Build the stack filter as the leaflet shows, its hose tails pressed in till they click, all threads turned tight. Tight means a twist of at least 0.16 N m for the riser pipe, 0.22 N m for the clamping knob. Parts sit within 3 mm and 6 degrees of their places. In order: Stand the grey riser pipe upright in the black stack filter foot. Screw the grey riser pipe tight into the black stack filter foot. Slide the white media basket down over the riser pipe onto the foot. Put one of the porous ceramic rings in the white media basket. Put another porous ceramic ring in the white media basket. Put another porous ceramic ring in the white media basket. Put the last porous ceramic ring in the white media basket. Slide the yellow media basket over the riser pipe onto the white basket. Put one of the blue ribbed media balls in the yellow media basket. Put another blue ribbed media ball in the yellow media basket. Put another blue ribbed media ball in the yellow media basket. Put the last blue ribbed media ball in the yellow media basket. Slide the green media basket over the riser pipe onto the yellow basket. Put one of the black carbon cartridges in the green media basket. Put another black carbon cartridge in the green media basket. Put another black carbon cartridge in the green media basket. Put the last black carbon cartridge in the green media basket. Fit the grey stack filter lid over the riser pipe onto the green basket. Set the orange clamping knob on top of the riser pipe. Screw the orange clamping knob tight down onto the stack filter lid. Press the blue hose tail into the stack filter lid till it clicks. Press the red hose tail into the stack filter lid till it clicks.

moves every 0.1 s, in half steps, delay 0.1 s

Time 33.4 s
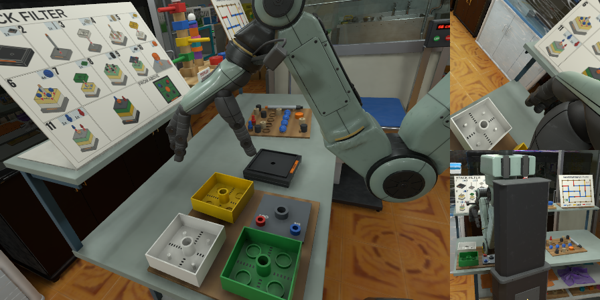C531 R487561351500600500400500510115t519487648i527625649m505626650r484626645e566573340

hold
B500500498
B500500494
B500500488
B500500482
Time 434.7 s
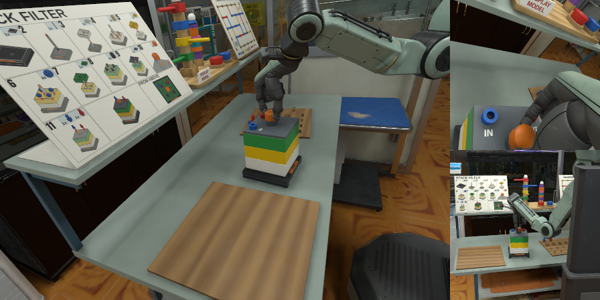C531 R524574419502600493459507591017t517531648i521580650m508554576r486551567e620543408

Ri502482495
Rt505510498i501491498
Rt498500500i501500500
Ri500501500
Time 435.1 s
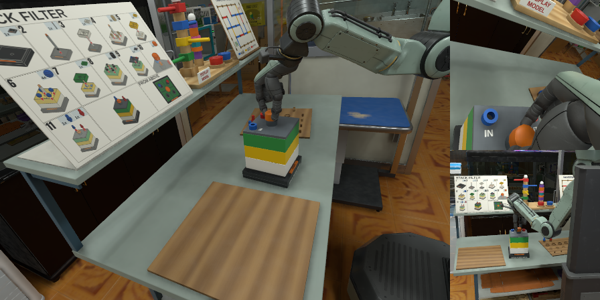C531 R524574419502600493459507591017t523531648i520579650m508554576r486551567e620543408

Rt495499500i500501500
Rt497499500
Rt498498500i500501500
Rt500495500i500505500m500500501r500499501
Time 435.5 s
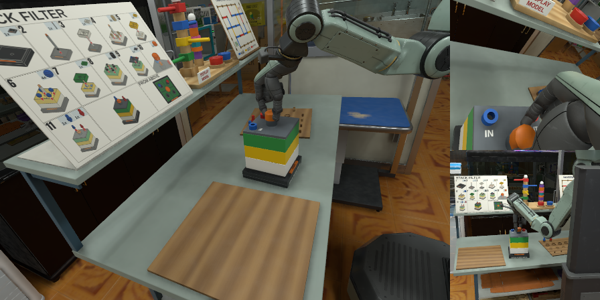C531 R524574419502600493460507591020t518529649i521582650m508554576r486551567e620543408

Rt501494500i499507500m500499506r500498506
Rt502497500m500498509r501497508
Ri499502500m500498509r501498508
Rm500500507r501499506
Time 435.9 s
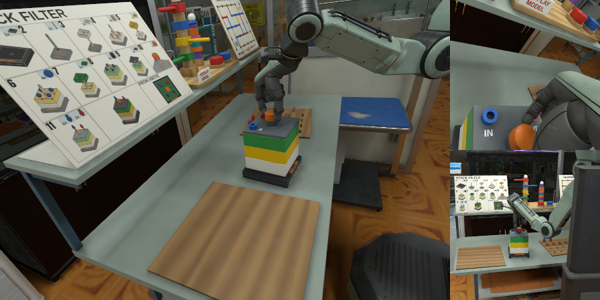C531 R524574419502600493460507591028t518524649i520588650m508553581r486549573e620543408

Rm500500505r500500504
hold
hold
R502482500500506498500r500500501
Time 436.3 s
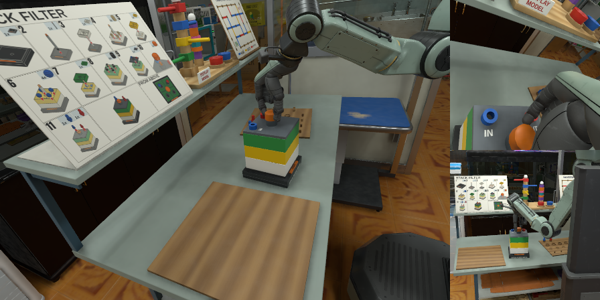C531 R524574419502600493460507591027t519524649i520588650m508552589r487548579e620543408

R505464503
R502446512500500498500
R499438525502494500500t500502500i500498500
R493450544502488500500t500505500i500495500
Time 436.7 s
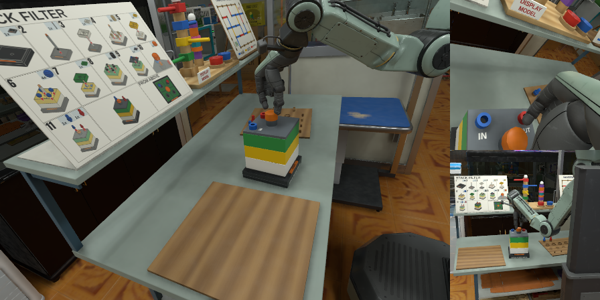C531 R525567420503600493462508592027t519524649i520588650m508552589r487548580e617542408

R491474565502482500500t501506499i501495499r500500499
R488498582502478502500t501500500i500499500r500501500
R486518593502476502500t500499500i500499500r500501500
R487530597502476502500t500508499i500492499m500500499r500500499
